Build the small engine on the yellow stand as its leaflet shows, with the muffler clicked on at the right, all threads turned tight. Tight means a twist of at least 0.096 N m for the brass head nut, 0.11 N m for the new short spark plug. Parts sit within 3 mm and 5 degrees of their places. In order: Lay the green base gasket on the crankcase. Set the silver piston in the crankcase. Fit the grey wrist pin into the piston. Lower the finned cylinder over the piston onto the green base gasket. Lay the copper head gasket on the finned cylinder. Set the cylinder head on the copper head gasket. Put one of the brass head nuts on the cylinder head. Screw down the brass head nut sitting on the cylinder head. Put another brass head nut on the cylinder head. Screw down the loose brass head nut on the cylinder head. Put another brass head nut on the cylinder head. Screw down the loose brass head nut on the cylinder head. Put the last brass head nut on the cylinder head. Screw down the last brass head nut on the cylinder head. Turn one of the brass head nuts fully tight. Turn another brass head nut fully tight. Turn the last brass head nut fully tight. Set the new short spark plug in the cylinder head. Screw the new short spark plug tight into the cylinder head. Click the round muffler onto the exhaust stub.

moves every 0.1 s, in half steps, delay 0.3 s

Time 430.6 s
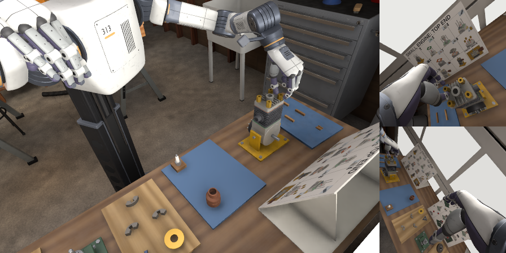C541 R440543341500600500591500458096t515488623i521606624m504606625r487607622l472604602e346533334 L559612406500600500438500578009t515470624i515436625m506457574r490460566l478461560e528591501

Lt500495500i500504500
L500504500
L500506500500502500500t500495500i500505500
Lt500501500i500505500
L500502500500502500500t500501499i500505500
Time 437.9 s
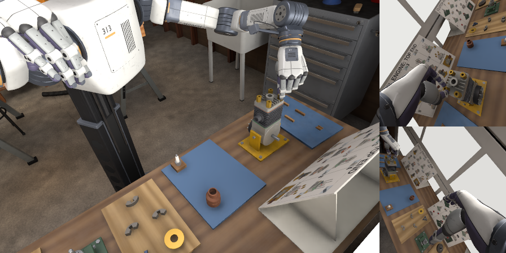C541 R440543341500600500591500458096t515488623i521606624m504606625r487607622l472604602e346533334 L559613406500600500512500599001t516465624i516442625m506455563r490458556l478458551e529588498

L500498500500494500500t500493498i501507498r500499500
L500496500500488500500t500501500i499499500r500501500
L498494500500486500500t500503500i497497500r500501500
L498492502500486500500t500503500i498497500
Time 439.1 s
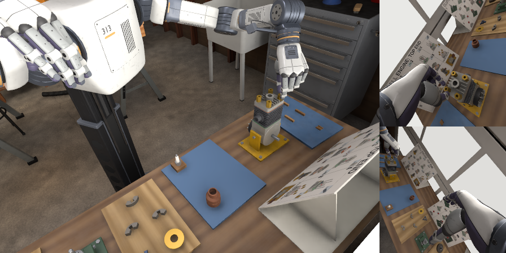C541 R440543341500600500591500458096t515488623i521606624m504606625r487607622l472604602e346533334 L559611406500600500501500600008t515470624i515436626m507456571r491459561l478460555e529588500

L500496500500432500500r499500502l500500502
L500494500500418500500l500500501e502494516
L500494500500416500500r500500502
L500500500500414500500
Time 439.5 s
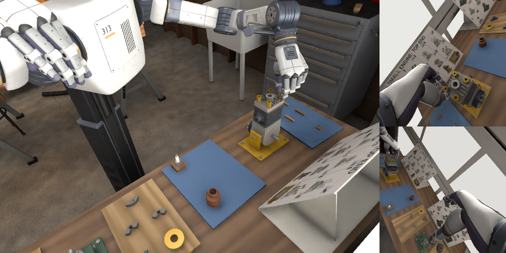C541 R440543342500600500591500458096t515488623i521606624m504606625r487607622l472604602e346533334 L559612406500600500468500595008t515470624i515436626m507456574r490459564l479461559e529589502

L500506498500418500500
L500506498500446500500
L500504498
hold
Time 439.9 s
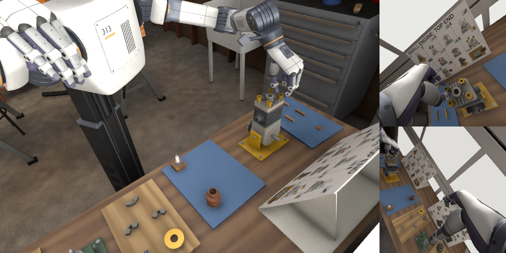C541 R440543341500600500591500458096t515488623i521606624m504606625r487607622l472604602e346533334 L559612406500600500426500567008t515470624i515436626m507456574r490459566l479461560e529589501

hold
L500502500t500496500i501505500
L500504500500502500500
L498504500i501506500
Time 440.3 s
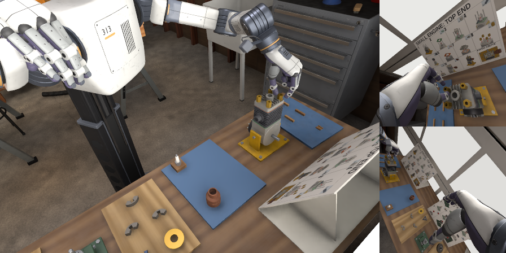C541 R440543342500600500591500458096t515488623i521606624m504606625r487607622l472604602e346533334 L559612406500600500419500559008t515470624i515437626m507456574r490459566l479461560e529589499

L498502500500504500500t500502500i500506500
L500502500500506500500t500497499i500505498
L500502502500510500500t501486496i502515494m500500498r500500498l500500498
L500500502500518500500t503475491i505524489m500500497r500500497l501500497
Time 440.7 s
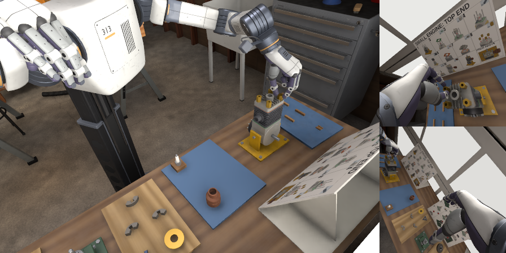C541 R440543341500600500591500458096t515488623i521606624m504606625r487607622l472604602e346533334 L559612405500600500421500561004t515468624i516441626m507456574r490459566l479461560e529589499

L500500502500524500500t503473489i505526487m500500497
L500500500500530500500i505527487m500500497r500500497l501499497
L498500500500534500500m500500497r500500497
L498500500500536500500t500474489m500500497l500500498
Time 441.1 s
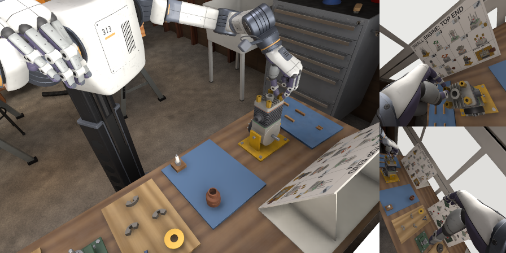C541 R440543341500600500591500458096t515488623i521606624m504606625r487607622l472604602e346533334 L559613406500600500428500569001t516466624i516443625m507456571r490460563l479461557e529589501

L498500498500536500500m500500497r500500497l500500498
L498500498500536500500
L498500500498536500500i505528486m500500497r500499497l500499498
L498500500498536502500
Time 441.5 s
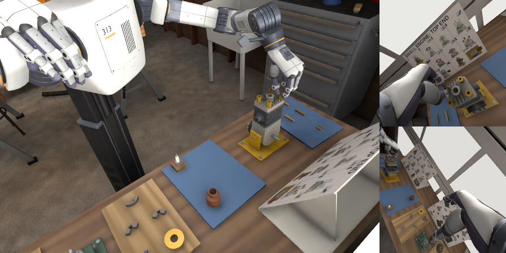C541 R440543342500600500591500458096t515488623i521606624m504606625r487607622l472604602e346533334 L559613406500600501449500586001t517465624i516442625m507456567r491460559l479460554e529589503

L498500500500536502500t499475489m500500497r499499498l500499498
L498500498500536500500
L496500500500534500500
L496500500500522500500t496475489m500499499r500498499l500499500
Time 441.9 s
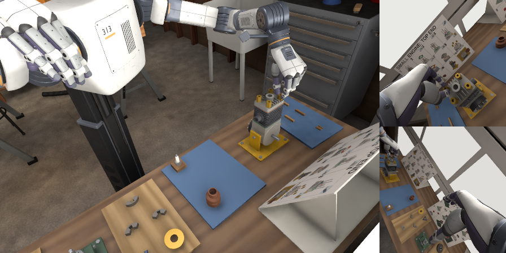C541 R440543341500600500591500458096t515488623i521606624m504606625r487607622l472604602e346533334 L559613406500600500472500596001t519465624i516442625m507456564r490459557l478459552e529589504

hold
hold
L498498500500494500500t496481493i504521491
L498498500500490500500t498494498i501508498
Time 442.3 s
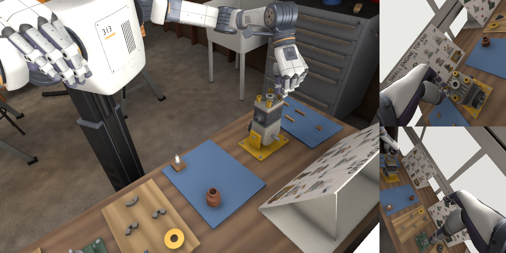C541 R440543341500600500591500458096t515488623i521606624m504606625r487607622l472604602e346533334 L559613406500600500485500599001t520465624i516442625m507455563r490457556l478458551e529588503

L498494500500486500500t500501500i500499500r500501500
L498492500500486500500t500503500i500497500
Lt500504500i499497499
L500498500502496500500t500503500
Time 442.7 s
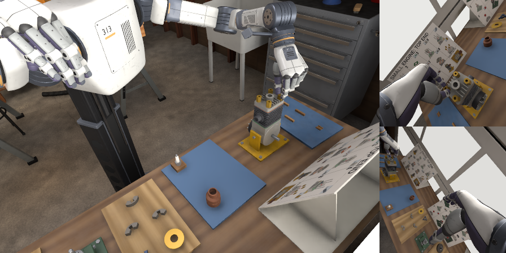C541 R440543341500600500591500458096t515488623i521606624m504606625r487607622l472604602e346533334 L559612406500600500477500597004t519466624i516440626m507455563r490457556l478458551e529588503

Lt499501500i500497500m500500502r500501504l501502502
Lt497501500i500498500m500503505r500501503l500501503
Lm500501505r500501507l500502505
Lt497501500m499500507r500501505l500501503
